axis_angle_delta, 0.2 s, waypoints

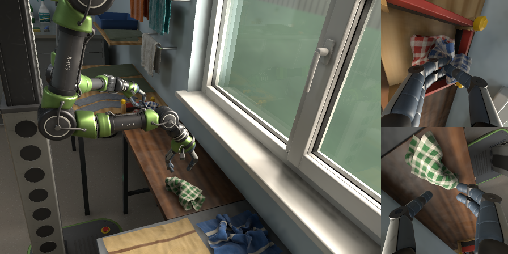R 387 -232 122, 3 8 -100, -94 34 0, 47, tips 0 -33 146, 12 32 147, -12 31 147. L 423 401 99, 57 4 -82, 82 5 57, 0, tips 0 8 142, 12 -2 146, -12 -2 145. Base. Camera -38 -1076 822, 41 77 -48, 90 -42 10

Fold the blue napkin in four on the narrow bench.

right position: 0.0 0.0 0.0; rotation: 0.82 0.58 -0.02 0.1; gripper: 4.7; thumb: 0.0 0.0 0.0; index: 0.0 0.0 0.0; middle: 0.0 0.0 0.0
left position: -2.5 0.0 -2.1; rotation: -0.01 1.00 0.06 1.1; thumb: 0.0 -2.5 -1.5; index: 0.0 2.3 -1.4; middle: 0.0 2.1 -1.3
base: 0.0 0.0 0.0
